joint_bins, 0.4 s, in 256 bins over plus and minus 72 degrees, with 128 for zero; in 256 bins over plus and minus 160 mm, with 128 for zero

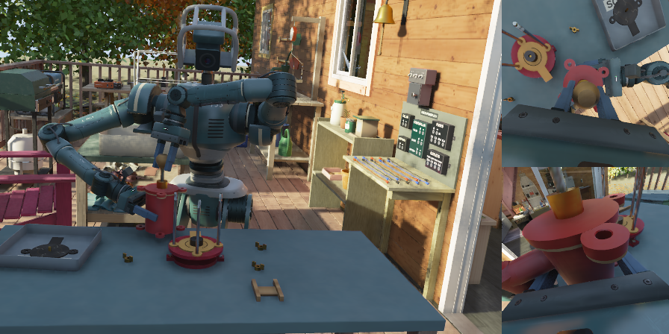R joints 54 57 -88 115 -32 20 -95, 376 -35 80, 12 95 -27, 99 -12 1, 94. L joints 116 15 -98 114 -85 73 72, 375 -36 223, 28 -14 -95, -46 -89 -1, 38. Torso joints 384. Base. Camera 1737 419 587, -96 -14 -24, -16 98 7

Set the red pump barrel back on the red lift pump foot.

128 128 128 128 128 128 128 195 128 128 128 128 128 128 128 66 128 128 128 128
